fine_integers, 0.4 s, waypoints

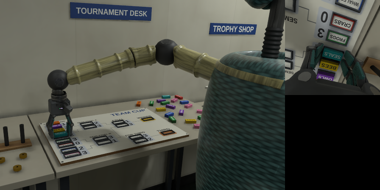R 776 255 24, 0 0 -100, 19 98 0, 65. Base. Camera -266 729 545, 71 -64 -29, -66 -75 5
77566,25486,2392,2986,31264,33,6514,0,0,0

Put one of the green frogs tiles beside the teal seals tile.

77532,25489,2440,2996,31280,76,6217,-8,0,1
